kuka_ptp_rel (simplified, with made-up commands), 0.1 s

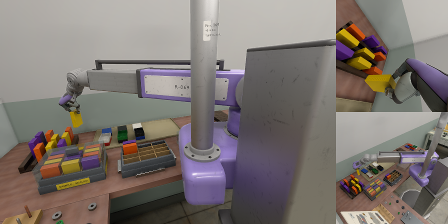R joints -68 93 209 -12 -47 -26, 400 750 196, 50 -1 -87, 3 100 1, 1, tips 15 32 122, 16 64 122, 7 32 71, -8 28 65, -17 31 57. Torso joints 697. Base. Camera -385 244 441, 95 2 -33, 0 -100 -5

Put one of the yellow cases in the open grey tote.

PTP_REL {A1 -0.25, A2 -0.14, A3 -13.6, A4 -4.28, A5 -1.45, A6 5.75}
GRIP(0.0)
